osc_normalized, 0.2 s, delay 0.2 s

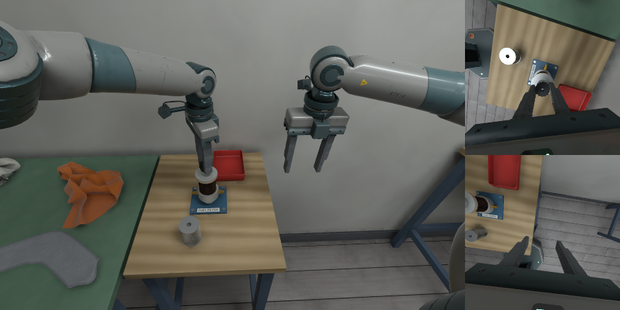R 473 -375 215, 0 1 -100, -34 -94 -1, 72. L 629 -147 169, 0 0 -100, 100 8 0, 36. Base. Head -22 39. Camera 134 -35 622, 71 -29 -64, -38 -93 0

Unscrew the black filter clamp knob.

[0.000, 0.000, 0.000, 0.000, 0.000, 0.000, -0.13, 0.000, 0.000, 0.000, 0.000, 0.000, 0.000, 0.60, 0.000, 0.000, 0.000, 0.000, 0.000]
